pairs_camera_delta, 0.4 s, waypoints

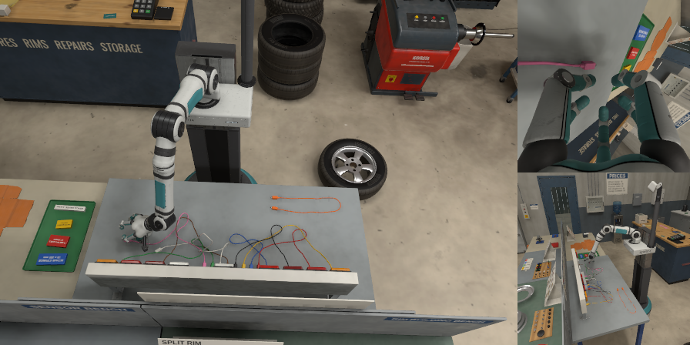R -581 260 1552, -79 27 56, -43 -88 -19, 50, tips 0 -33 147, 31 -10 147, 19 27 147, -19 27 146, -31 -11 147. Base. Camera 2393, 4 -54 -84

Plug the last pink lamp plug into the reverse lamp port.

position x=-29 y=+34 z=+19 rotation rx=+0.2 ry=+0.2 rz=+0.2 grip=+1 thumb thumb_x=+0 thumb_y=+1 thumb_z=+0 index index_x=+0 index_y=+0 index_z=+0 middle middle_x=+0 middle_y=+0 middle_z=+0 ring ring_x=+0 ring_y=+0 ring_z=+0 little little_x=+1 little_y=+0 little_z=+0 | base forward=+0 left=+0 turn_left=+0.0
